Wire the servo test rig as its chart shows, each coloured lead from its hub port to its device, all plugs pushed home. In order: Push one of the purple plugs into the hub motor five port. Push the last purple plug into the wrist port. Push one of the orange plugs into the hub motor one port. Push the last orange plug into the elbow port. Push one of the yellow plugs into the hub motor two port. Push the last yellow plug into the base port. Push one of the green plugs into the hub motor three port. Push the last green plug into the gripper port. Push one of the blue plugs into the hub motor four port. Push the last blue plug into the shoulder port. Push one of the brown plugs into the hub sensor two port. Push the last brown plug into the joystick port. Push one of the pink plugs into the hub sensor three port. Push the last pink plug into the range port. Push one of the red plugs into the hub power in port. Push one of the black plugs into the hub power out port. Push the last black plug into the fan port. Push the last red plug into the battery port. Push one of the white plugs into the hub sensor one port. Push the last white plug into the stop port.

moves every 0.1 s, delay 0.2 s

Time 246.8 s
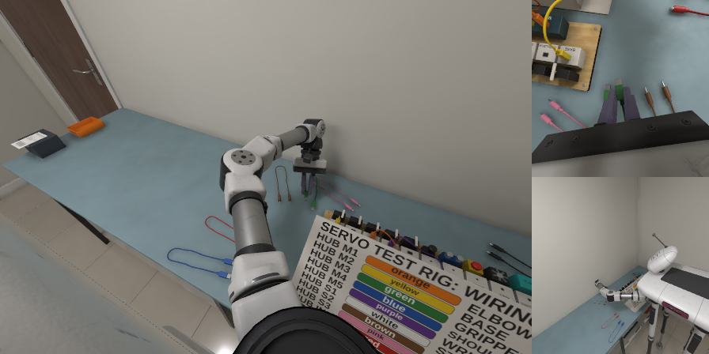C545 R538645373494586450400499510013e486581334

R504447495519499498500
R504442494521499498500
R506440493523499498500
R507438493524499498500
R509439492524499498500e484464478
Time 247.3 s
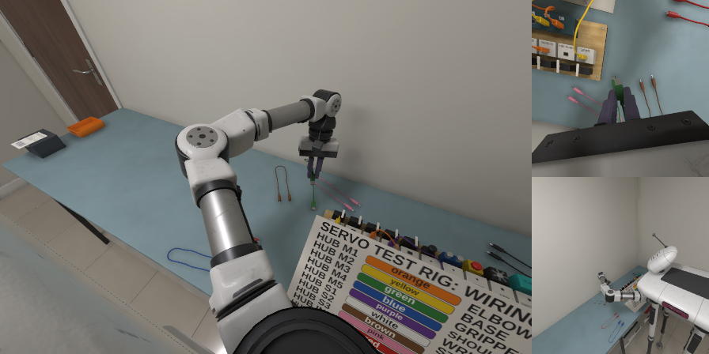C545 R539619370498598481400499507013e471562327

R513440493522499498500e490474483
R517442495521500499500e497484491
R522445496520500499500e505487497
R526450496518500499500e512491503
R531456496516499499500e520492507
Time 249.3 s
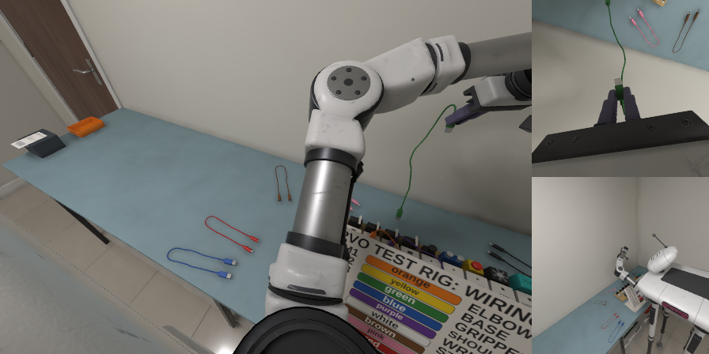C545 R614567361494585552401499489013e528536322

R505528486500479499500
R498530484500476500500
R490532482500474500500
R484533480499472500500
R480531480499472499500
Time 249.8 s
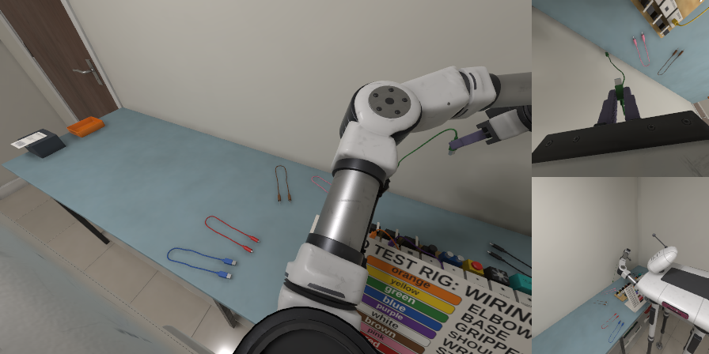C545 R618581355477585547411500455013e542542320

R479529480499473499500e497505503
R478525480499475499500e494498502
R479521480499477499500e493499503
R481516481499480499500
R483515483499482500500
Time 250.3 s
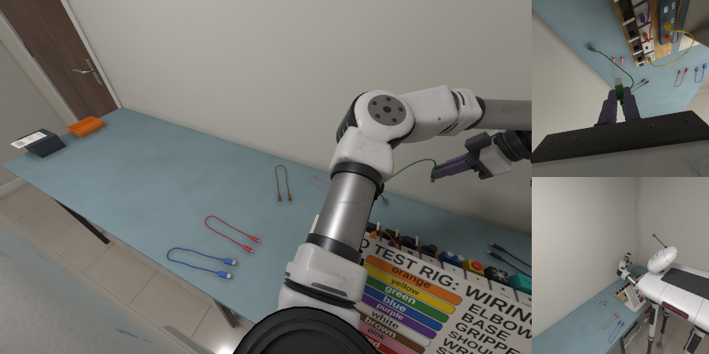C545 R608595344460586531439500420013e542546322

R486512486499486500500e494499502
R489509489500488500500e495493499
R492506492500492499500e495492499
R495504494500494499500
hold
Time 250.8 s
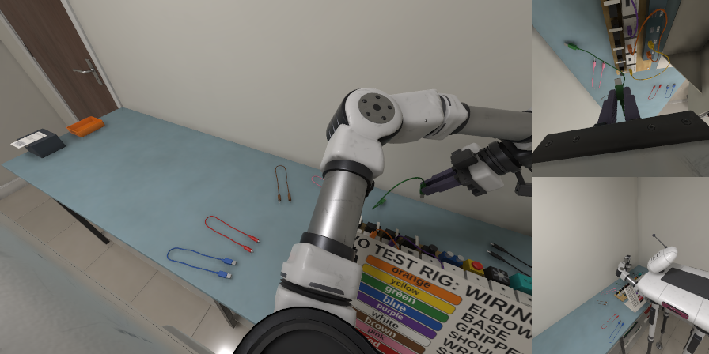C545 R601601337453586519463500407013e538546324

hold
R500500500
hold
hold
hold
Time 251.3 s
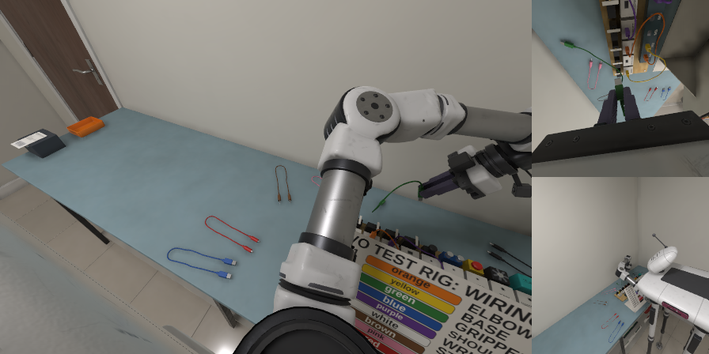C545 R600602336453587517466500406013e537545324

R499502499500498501500
R497509496500495502500e503501499
R493520492500489504500e505501498
R488532487501481505500e507501498
R484540482501473507500e508504498
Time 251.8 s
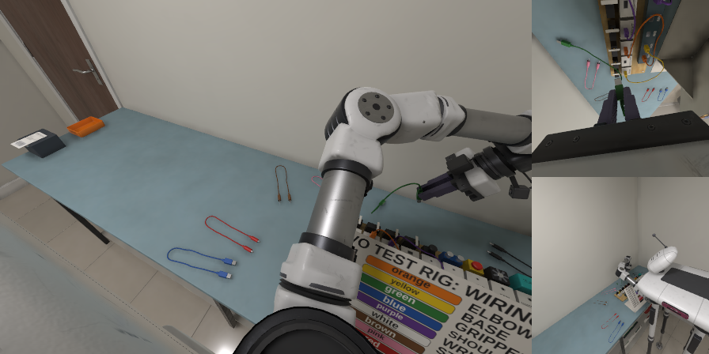C545 R599604335451586515470500405013e538545324

R480546477499465509500e509507499
R479547473498459510500e507510501
R480545472497455510500e502512504
R484540472496454509500e496512506
R488534475494455507500e491509507
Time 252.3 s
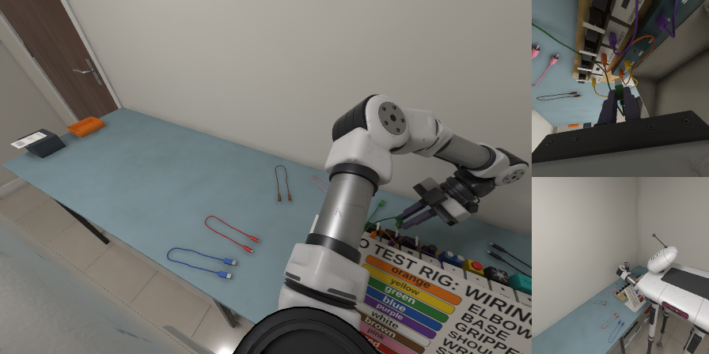C545 R590626324439577483525499403013e542548323

R492528480494459506500e486508508
R496523485494464504500e484508509
R498518490495472503500e485507508
R499511494496481502500e489504505
R500506497498490501500
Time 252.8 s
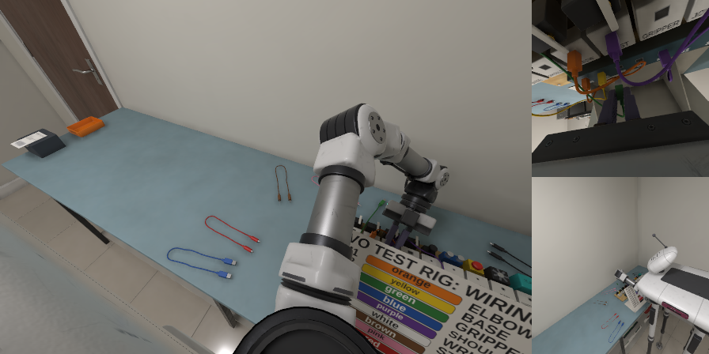C545 R585641314459566438582498443013e538553327

hold
R500500500
hold
hold
hold
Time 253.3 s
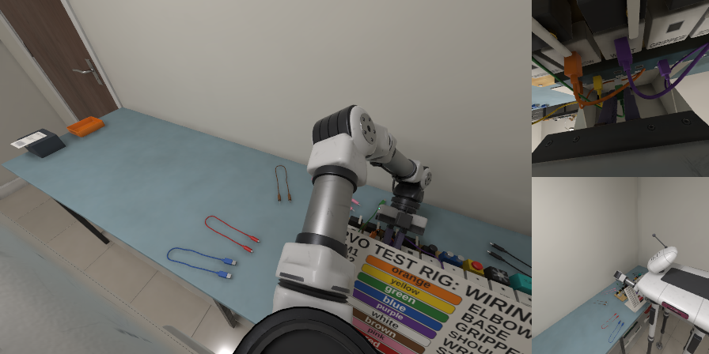C545 R585643313466564431589498454013e535554328

hold
hold
hold
hold
hold
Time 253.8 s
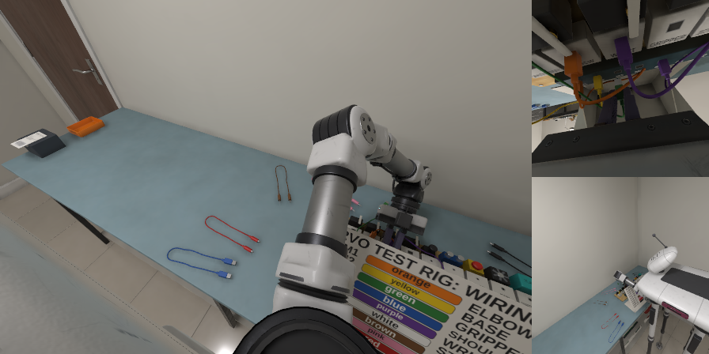C545 R585643313466564431589498454013e535554328

R502503500498500502500
R504506500496499504500e505518503
R503507500e502518504
R501506500e497513504
R500504500e495510504
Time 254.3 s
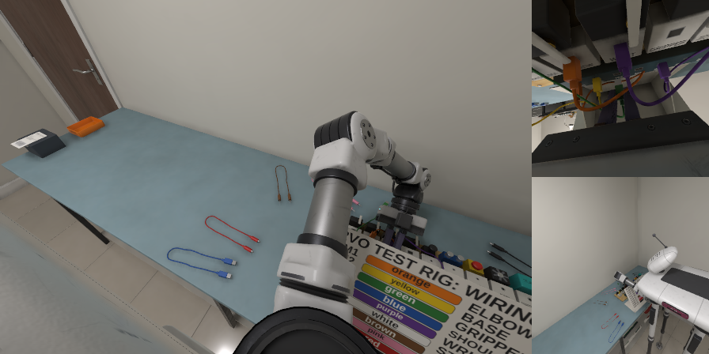C545 R586644313464561429589499455013e536557329

R500504500e495510504
R500504500e497508503
R500504500e497509503
R500503499
hold
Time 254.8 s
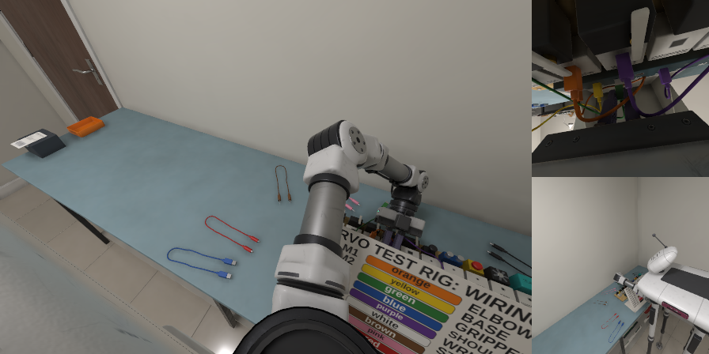C545 R586646313464560429589499455013e534563330

hold
hold
R500504500
R500507500e497507502
R501509501e495512503
R501509501501500499500e495511503
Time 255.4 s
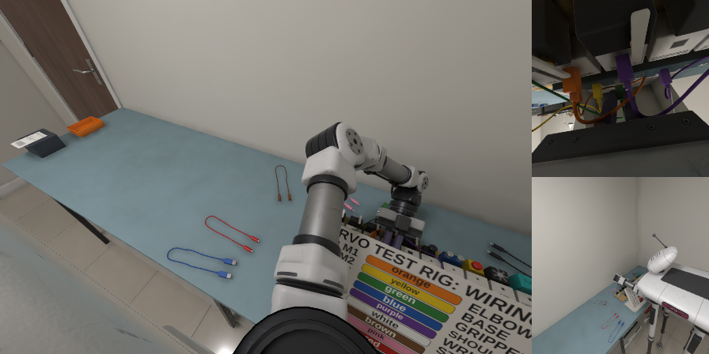C545 R586647312464560428589499455013e534564331

R501510501e496509502
R501512501
R501514501502500499500
R501515501
hold
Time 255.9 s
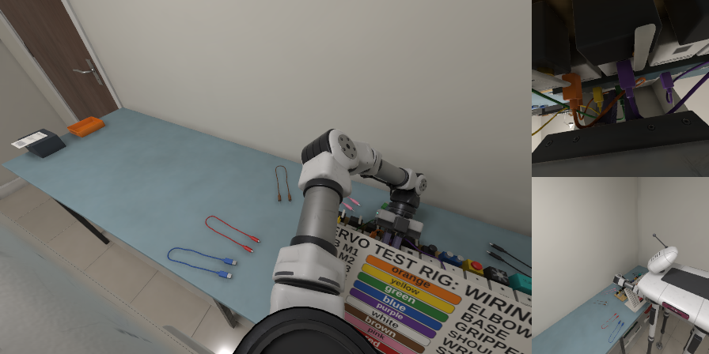C545 R586648313464560428589499454013e533569332

R501510501
R501506501
R501502501501499499500
R501499501
R501498501500499500500
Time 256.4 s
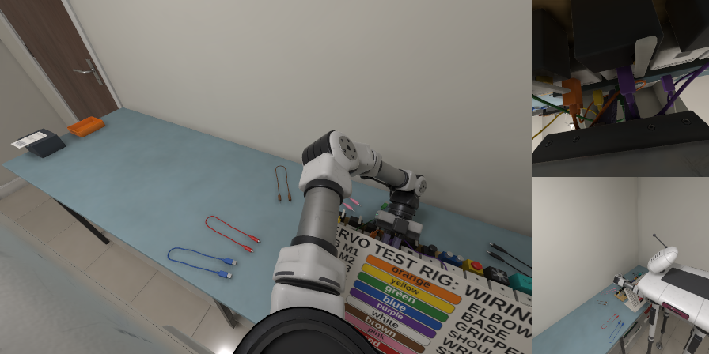C545 R586650313464560429589499454013e533569332

R501501501
R501504501
R501503501
R501501501500500500510
R501500501500500500509
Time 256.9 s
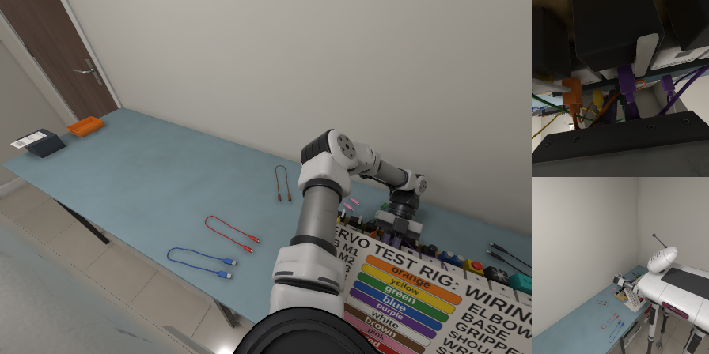C545 R586649312464560429589499454013e533569332

hold
hold
hold
hold
hold
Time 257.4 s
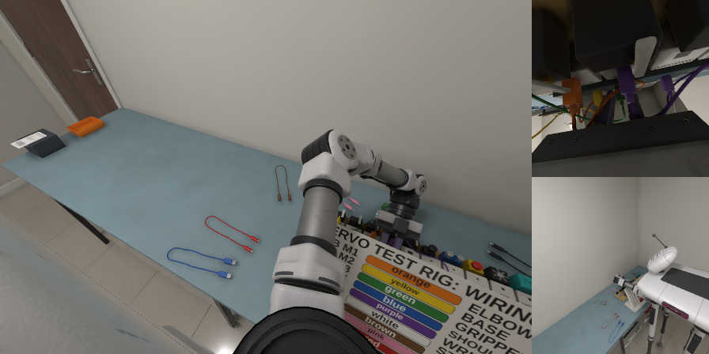C545 R586649313464560429589499454023e533569332

hold
R501498502
R502495505
R504488508
R506481511501499499500
R508472515503500498500
R509466518506500497504
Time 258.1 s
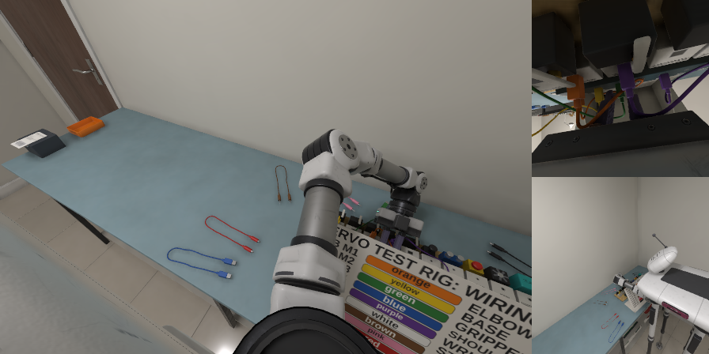C545 R587647314464560429589499454022e533568332

R510463520513500494500
R512464521519500490500
R513468524526501487500e476463495
R514473527531502484500e468473498
R514481532533503482500e463484501
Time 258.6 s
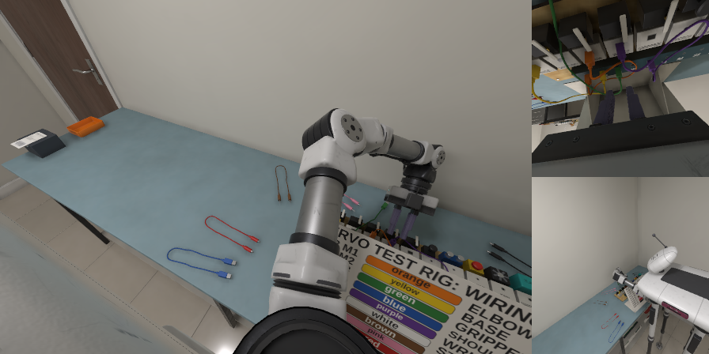C545 R592631323470574440589499455022e531555330

R515488534533505481500e464494503
R514497537533507480500e465507506
R514503538532508480500e467511506
R512506536528508482500e471516506
R510505530523507485500e477514505
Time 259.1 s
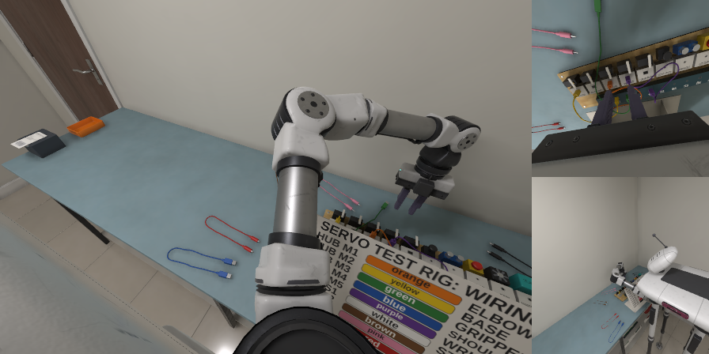C545 R599623339496599491585498448026e514548330

R507505521516505490500
R504503513511503494500
R502502506506502497500
hold
hold
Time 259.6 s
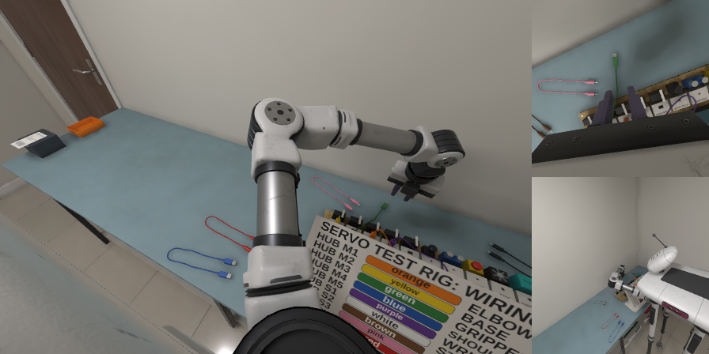C545 R604625352519595525580500439026e504553332

R500501501
hold
hold
hold
R501504502502501498503
R503510506504503495500
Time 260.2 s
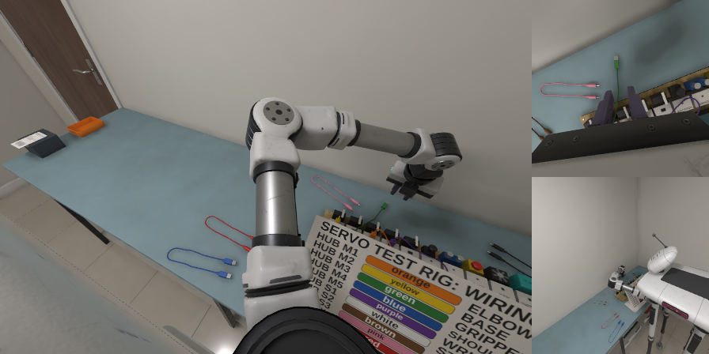C545 R604625353521594527579500439026e503553332

R504519511507507492500
R506527516510510489500
R509535520514512486500
R510540522516514484500
R510538520515514484500
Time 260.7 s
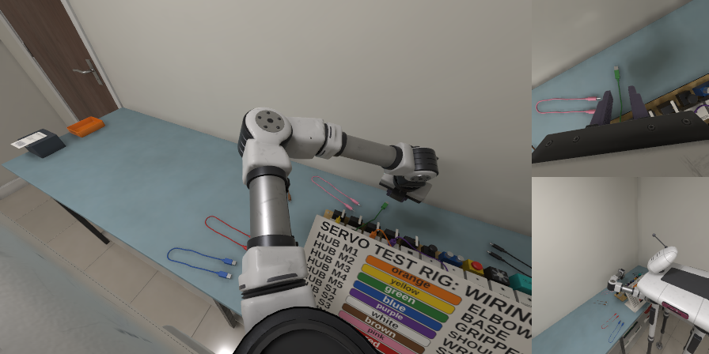C545 R606633358535587534572498431029e499558333

R508532516513512486500
R506522511509508490500
R504514507506505493500
R502506504504503496500
R500503502
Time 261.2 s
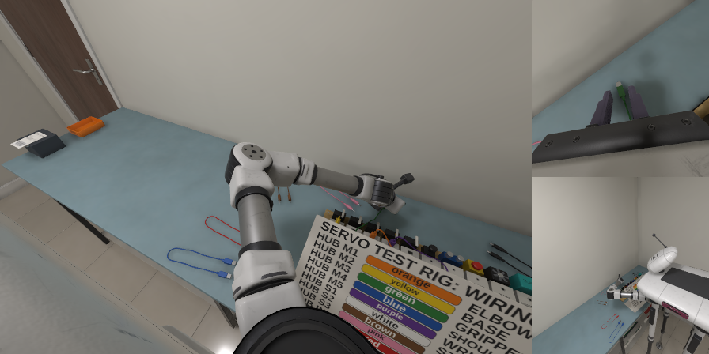C545 R611648366560568542558499418029e491578335

hold
R500501500
hold
hold
hold
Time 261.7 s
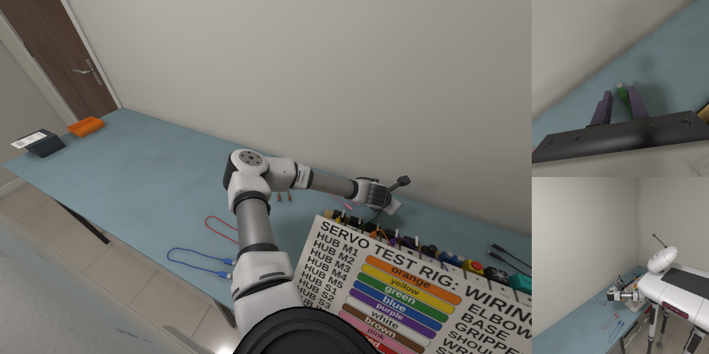C545 R611649367563566542556500417029e489582334

R501504500
R501509501
R503515502
R505518503e505513500
R506518503e509511501
R505515504
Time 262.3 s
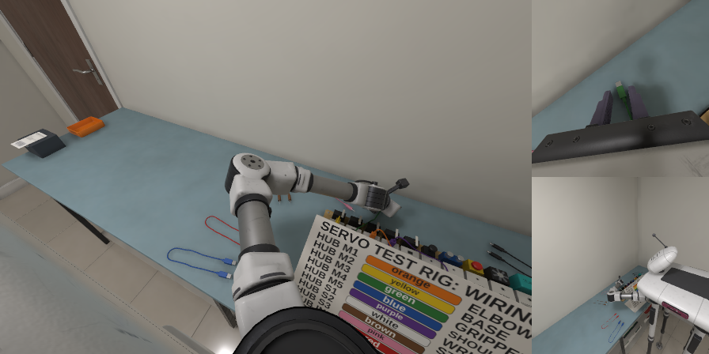C545 R612654367562566542556500417029e490585334

R503511503
R502505502
hold
R501501501500500499471
hold
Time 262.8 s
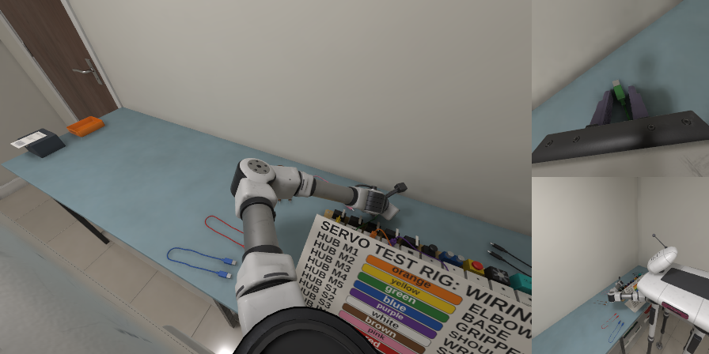C545 R613659369563566542556500417029e493589334

R500501500500500500500
hold
hold
hold
hold
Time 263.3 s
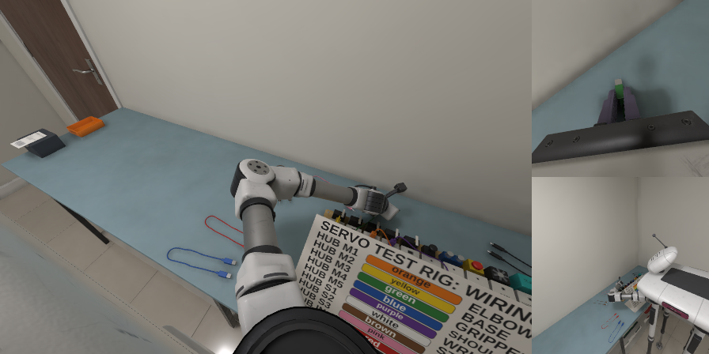C545 R614659369563565542556499417013e493590334

hold
R500497501
R500492501
R500482500498500503500
R498473498496499505500
R498462497493498509500e515440502
R497455496491498513500e520430498
R497447495489497517500e526431494
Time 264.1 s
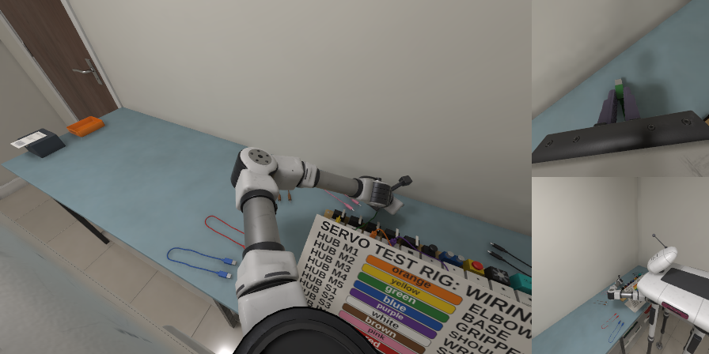C545 R613651368559570540557499418013e494582335

R496446491486496518500e524445491
R498445485484494519500
R499448478483493519500e528474493
R502450471483491519500e532486495
R503454467483489518500e535495497
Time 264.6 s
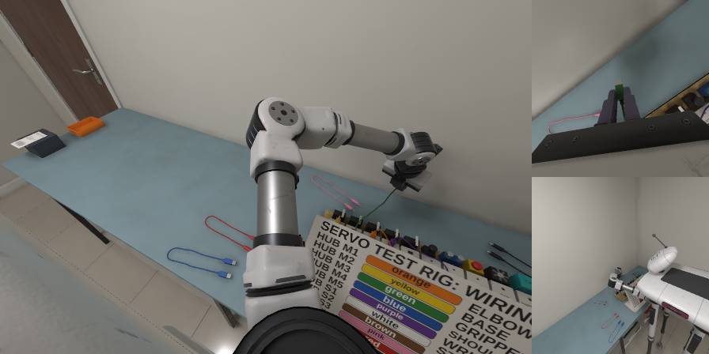C545 R611626364534591526563499422013e504553332

R504459468485489516500e535498497
R503467472487490513500
R502477480491493510500
R501485487494495506500
R501493493497497503500
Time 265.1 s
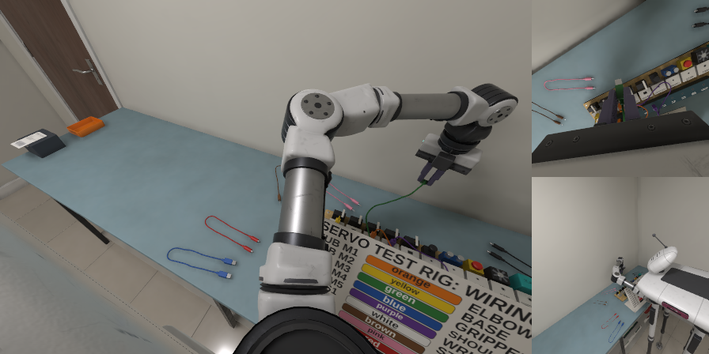C545 R612606349506600505575499434013e519548330

hold
R500500500
hold
hold
hold
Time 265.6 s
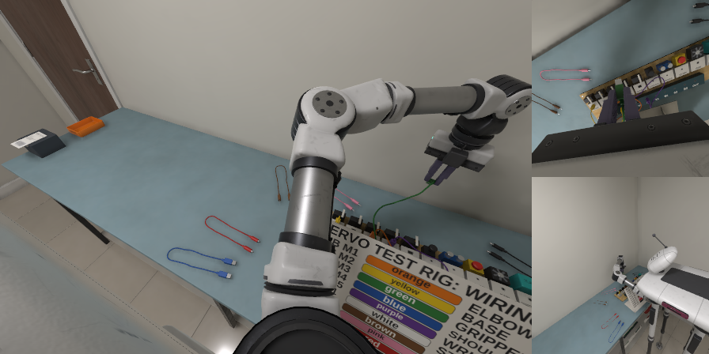C545 R612603347501600501577500436013e524547329

hold
R500504498499500501500
R500513493496500503500e506503500
R499526486493499506500e511503499
R498538479490498508500e517503498
R497545473486497510500e522504496
R495548470483495512500e528505494
